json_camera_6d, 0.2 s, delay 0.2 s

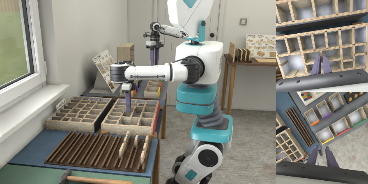R 116 -194 1933, 0 95 31, 73 -21 64, 30. L -56 101 1615, 1 95 32, 15 -31 94, 9. Base. Camera 666, 0 -95 -32
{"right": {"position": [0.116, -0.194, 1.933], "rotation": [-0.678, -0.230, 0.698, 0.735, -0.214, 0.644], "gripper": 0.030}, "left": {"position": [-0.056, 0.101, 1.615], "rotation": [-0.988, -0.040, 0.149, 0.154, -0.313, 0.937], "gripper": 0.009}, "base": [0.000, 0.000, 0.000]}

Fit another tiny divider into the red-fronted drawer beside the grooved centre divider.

{"right": {"position": [0.116, -0.194, 1.933], "rotation": [-0.678, -0.230, 0.698, 0.735, -0.214, 0.644], "gripper": 0.030}, "left": {"position": [-0.056, 0.123, 1.622], "rotation": [-0.988, -0.047, 0.147, 0.154, -0.316, 0.936], "gripper": 0.000}, "base": [0.000, 0.000, 0.000]}
